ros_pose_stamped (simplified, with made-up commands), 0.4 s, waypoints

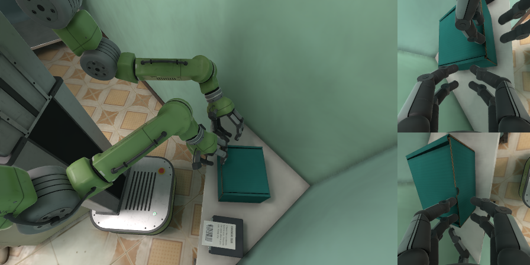R 425 -7 111, 51 -2 -86, -86 3 -51, 25, tips 19 -21 146, 18 20 147, -18 21 147, -18 -20 146. L 483 80 121, 50 -51 -70, -79 5 -61, 20, tips 18 18 147, 18 -18 147, -18 -18 147, -18 18 147. Base. Camera 352 -270 701, 1 52 -85, 100 5 4
right_pose: {position: {x: 0.4249, y: -0.0065, z: 0.1109}, orientation: {x: -0.668, y: 0.696, z: -0.190, w: 0.182}}
right_gripper: {position: 0.0251}
right_thumb: {thumb_x: 0.0188, thumb_y: -0.0208, thumb_z: 0.1462}
right_index: {index_x: 0.0184, index_y: 0.0203, index_z: 0.1469}
right_middle: {middle_x: -0.0184, middle_y: 0.0210, middle_z: 0.1467}
right_ring: {ring_x: -0.0184, ring_y: -0.0197, ring_z: 0.1463}
left_pose: {position: {x: 0.4827, y: 0.0800, z: 0.1208}, orientation: {x: -0.573, y: 0.722, z: -0.386, w: 0.043}}
left_gripper: {position: 0.0203}
left_thumb: {thumb_x: 0.0184, thumb_y: 0.0182, thumb_z: 0.1469}
left_index: {index_x: 0.0184, index_y: -0.0180, index_z: 0.1469}
left_middle: {middle_x: -0.0184, middle_y: -0.0178, middle_z: 0.1469}
left_ring: {ring_x: -0.0184, ring_y: 0.0181, ring_z: 0.1465}
base: {forward: 0.0000, left: 0.0000, turn_left: 0.000}

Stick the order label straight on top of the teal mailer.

right_pose: {position: {x: 0.3723, y: -0.0775, z: 0.1111}, orientation: {x: -0.637, y: 0.700, z: -0.242, w: 0.211}}
right_gripper: {position: 0.0127}
right_thumb: {thumb_x: 0.0188, thumb_y: -0.0151, thumb_z: 0.1452}
right_index: {index_x: 0.0184, index_y: 0.0107, index_z: 0.1449}
right_middle: {middle_x: -0.0184, middle_y: 0.0119, middle_z: 0.1447}
right_ring: {ring_x: -0.0184, ring_y: -0.0124, ring_z: 0.1444}
left_pose: {position: {x: 0.4876, y: 0.0773, z: 0.1570}, orientation: {x: -0.654, y: 0.660, z: -0.371, w: -0.006}}
left_gripper: {position: 0.0207}
left_thumb: {thumb_x: 0.0185, thumb_y: 0.0189, thumb_z: 0.1467}
left_index: {index_x: 0.0184, index_y: -0.0184, index_z: 0.1468}
left_ring: {ring_x: -0.0184, ring_y: 0.0182, ring_z: 0.1465}
base: {forward: 0.0000, left: 0.0001, turn_left: 0.000}
